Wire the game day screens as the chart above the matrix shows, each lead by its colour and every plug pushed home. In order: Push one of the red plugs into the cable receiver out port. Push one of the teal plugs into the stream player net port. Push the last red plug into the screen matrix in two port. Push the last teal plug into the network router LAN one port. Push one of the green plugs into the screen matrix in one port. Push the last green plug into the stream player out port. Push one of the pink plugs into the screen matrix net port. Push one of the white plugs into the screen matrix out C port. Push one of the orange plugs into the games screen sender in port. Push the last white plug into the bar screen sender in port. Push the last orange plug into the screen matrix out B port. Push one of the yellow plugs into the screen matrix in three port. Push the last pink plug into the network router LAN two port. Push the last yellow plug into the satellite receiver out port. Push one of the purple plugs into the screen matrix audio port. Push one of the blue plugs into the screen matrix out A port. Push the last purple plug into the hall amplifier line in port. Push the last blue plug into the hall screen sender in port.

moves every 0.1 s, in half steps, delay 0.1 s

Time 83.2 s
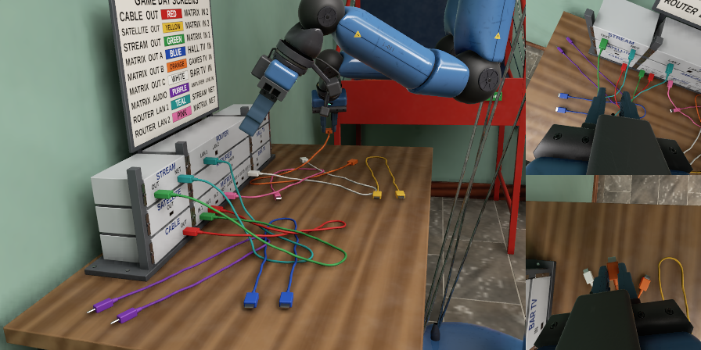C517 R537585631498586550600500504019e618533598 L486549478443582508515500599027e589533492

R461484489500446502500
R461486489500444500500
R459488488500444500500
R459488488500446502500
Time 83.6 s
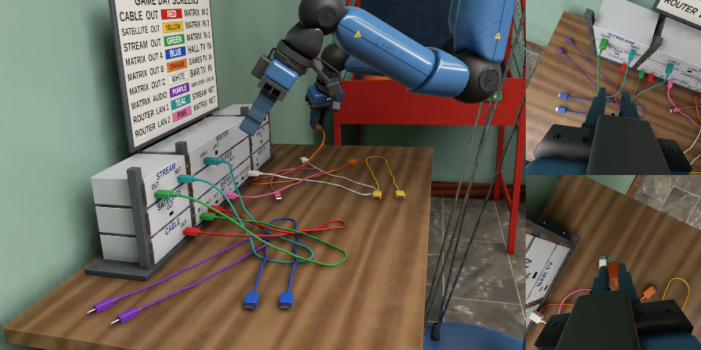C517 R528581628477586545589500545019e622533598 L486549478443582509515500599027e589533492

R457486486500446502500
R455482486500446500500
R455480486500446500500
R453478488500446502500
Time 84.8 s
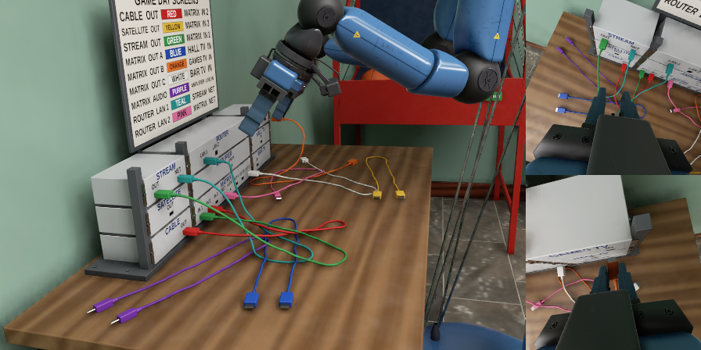C517 R502574626451586516531500595019e610531602 L486549478443582508515500599027e589533492

hold
hold
R492502503
R483502507
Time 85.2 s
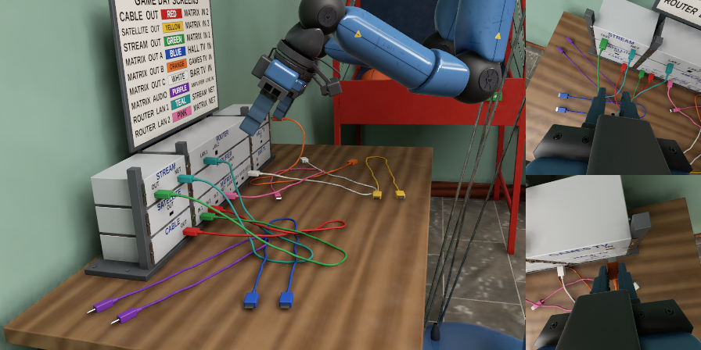C517 R502574626451586516531500595019e609530602 L486549478443582509515500599027e589533492

R481500506
R486498505
R490498503
R492498503
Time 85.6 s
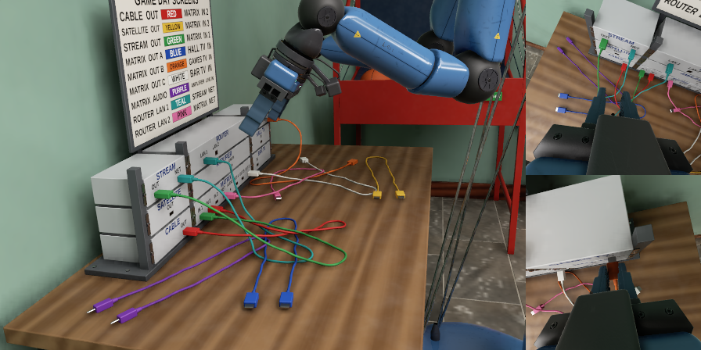C517 R499574627451586516531500595019e606529603 L486549478443582509515500599027e589533492

R490498503
R488498505
R484498505
R481498506
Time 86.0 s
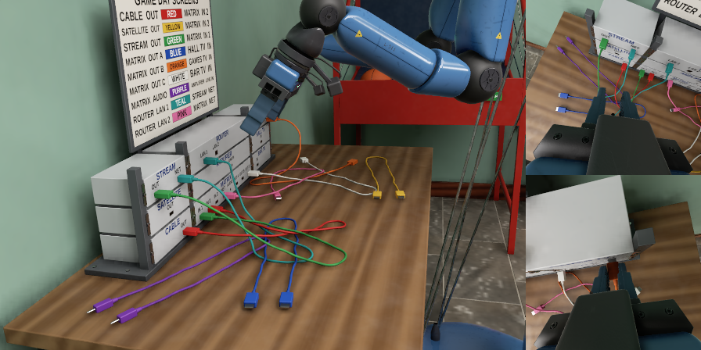C517 R498574627452586516531500595019e604529603 L486549478443582509515500599027e589533492

R479498506
R477500508
hold
R488498505
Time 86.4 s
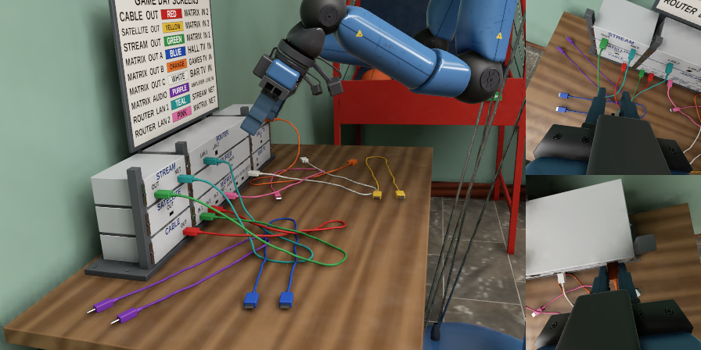C517 R497574627453587515531500595019e602528603 L486548478443582509515500599027e589533492

R496498502
R506498499
hold
R506498499
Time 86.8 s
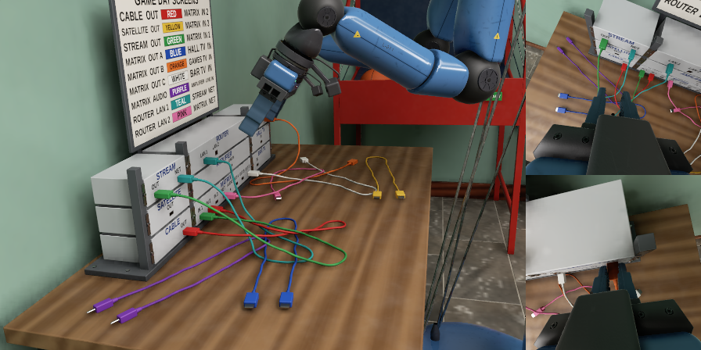C517 R497574627451586516531500595019e604529603 L485549478443582508514500599027e589533492

R506498499500500500500
hold
R506498499500500498513
hold
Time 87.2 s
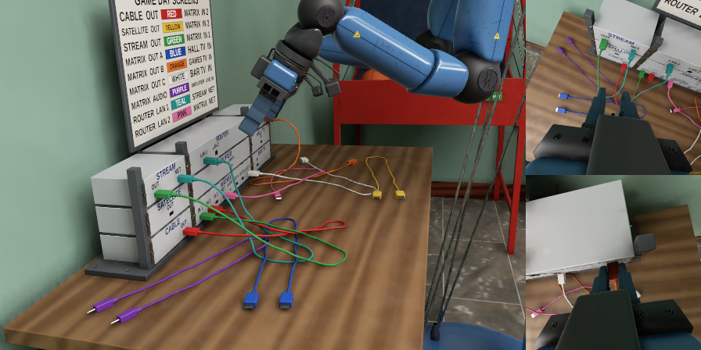C517 R497574627451586516531500595019e604529603 L485549478443582508514500599027e589533492

hold
hold
hold
R502498498
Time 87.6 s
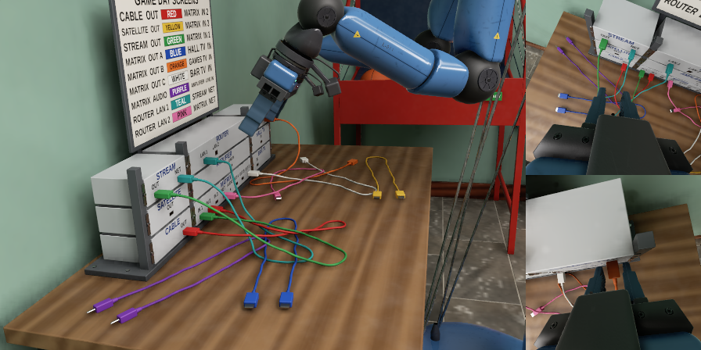C517 R498574627451586516531500595032e605529603 L486549478443582509515500599027e589533492

R500498498
R508492497
R521484494
R535474489
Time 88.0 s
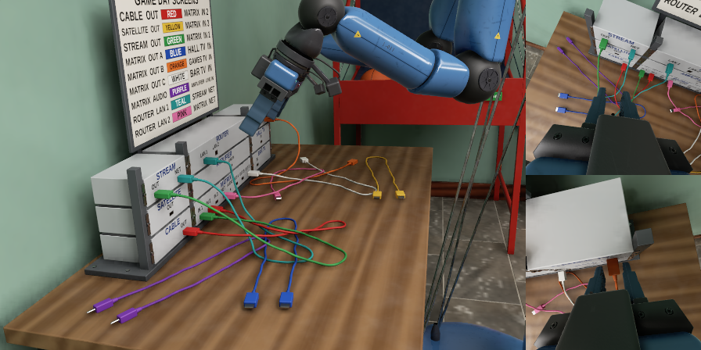C517 R500572626452586516531500595032e607530602 L486549478443582509515500599027e589533492

R547466486500502502500
R564476483500518500500
R572492484500534500500
R561518491498546500500
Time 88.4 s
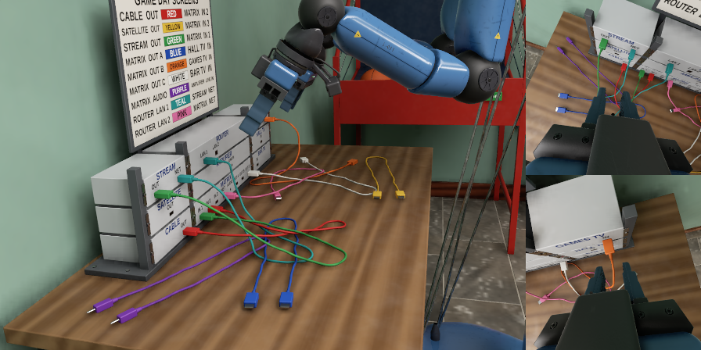C517 R513567623453586522543500590032e618532600 L486549478443582509515500599027e589533492

R546540500498554498500
R528552504500558498500
R516556503500558498500
R510558501500558500500
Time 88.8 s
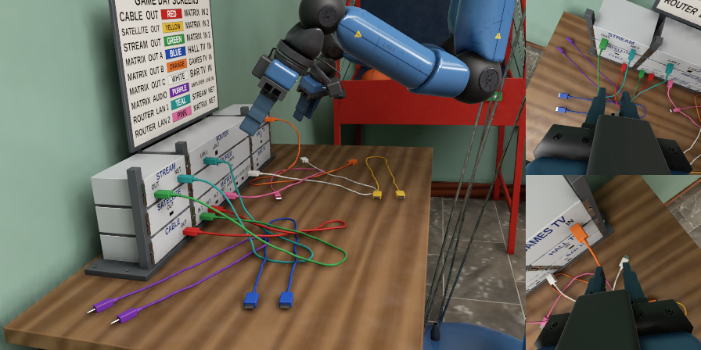C517 R520578623468586539577500564032e619533598 L486549478443582508514500599027e589533492

R508558501500558500500
R508560501498556500500
R506560503498550500500
R505562506498538500500
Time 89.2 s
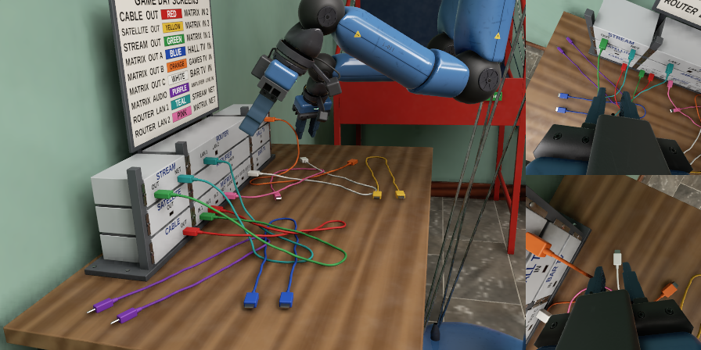C517 R522591624486586548596500527032e609531597 L486549478443582508514500599027e589533492

R501556508500524500500
R501532506500512500500
R500508502
hold
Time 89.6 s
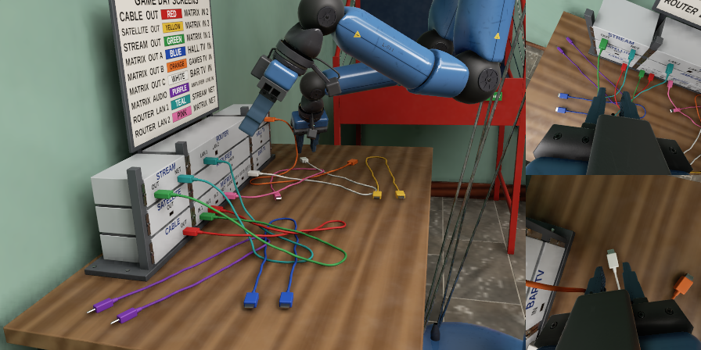C517 R522599625492586550599500516032e604529597 L486549478443582508515500599027e589533492

hold
hold
hold
R497514508500496500500
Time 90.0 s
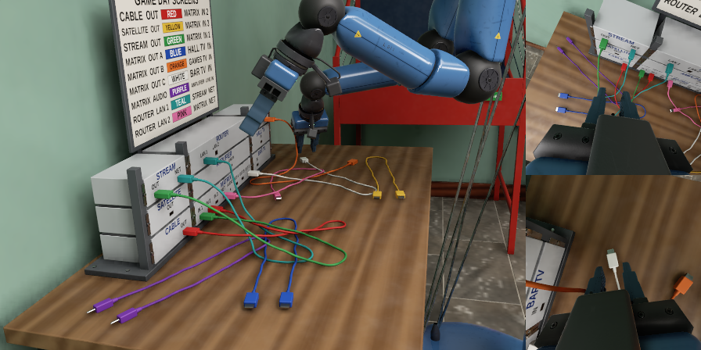C517 R522599625492587549599500516032e604529597 L486549478443582509515500599027e589533492

R497528514500492500500
R497530516
R497526516
R497520512
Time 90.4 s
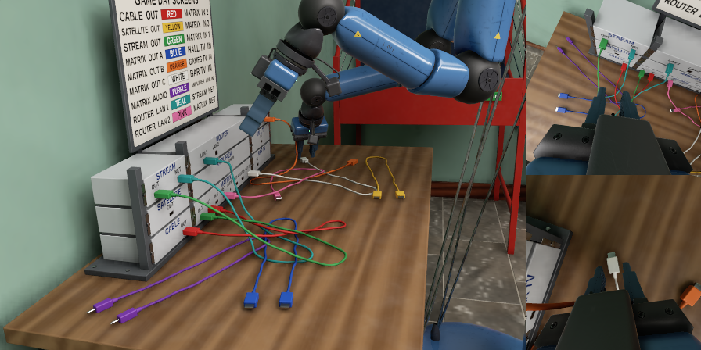C517 R521605628490587549598500519032e602529598 L486549478443582509515500599027e589533492

R497512508500500500468
R500506504
hold
hold
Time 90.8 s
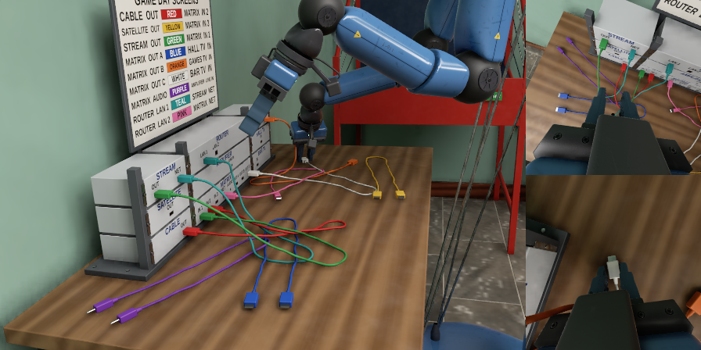C517 R521607629490587549598500519019e601528598 L486549478443582509515500599027e589533492

hold
hold
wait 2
R523476492
R544452484500498500500
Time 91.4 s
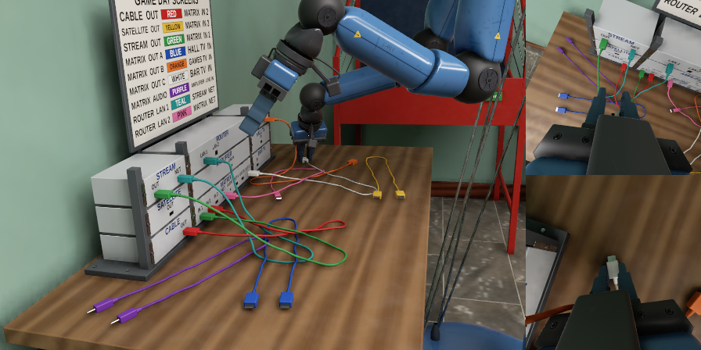C517 R522605629490587549598500519019e604529598 L486549478443582508515500599027e589533492

R556436477500484500500
R551428468502468500500
R516436455504454502500
R473454441504448502500
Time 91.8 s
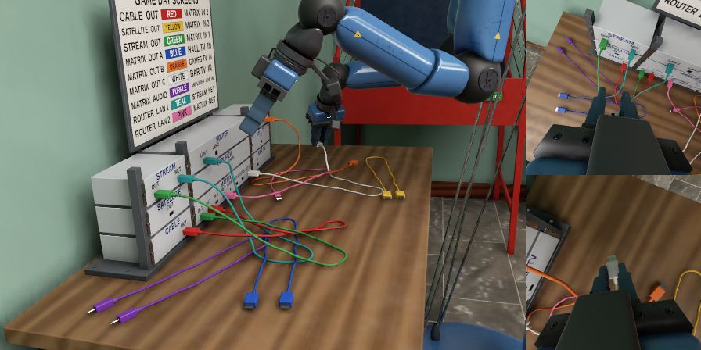C517 R531591622479586546591501540019e623533597 L486549478443582509515500599027e589533492

R447474435504446500500
R439490437504444500500
R439498437502444502500
R439500439500446504500
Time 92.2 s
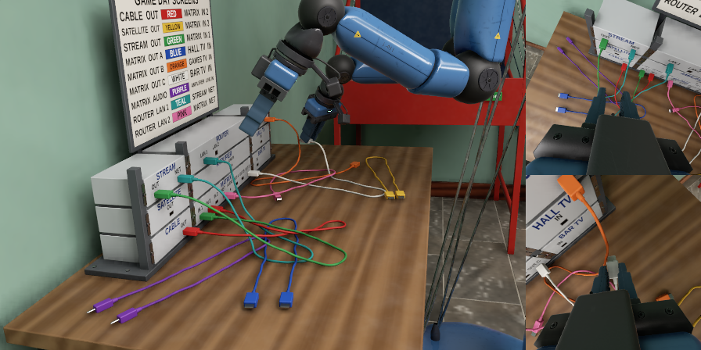C517 R519587608461585536567499574019e621533596 L485549478443582508514500599027e589533492

R434514450500446504500
R428532468502448504500
R430546494500460502500
R439554515500474502500
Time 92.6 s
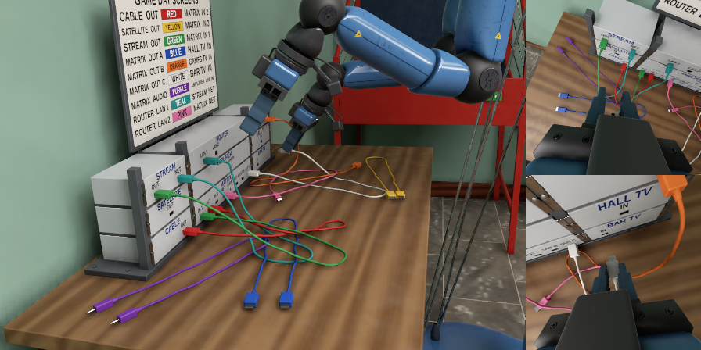C517 R504594600449583520536500593019e612531596 L486549478443582509514500599027e589533492

R452550524500488502500
R466538521
R483520511
hold
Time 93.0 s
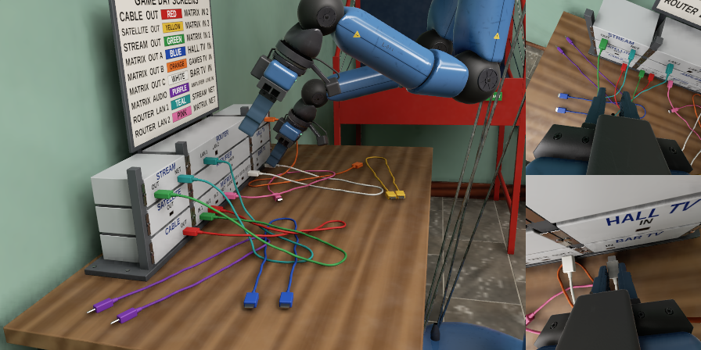C517 R495602604447583517531500595019e603529596 L486549478443582508515500599027e589533492

hold
hold
R490500505
R479500508
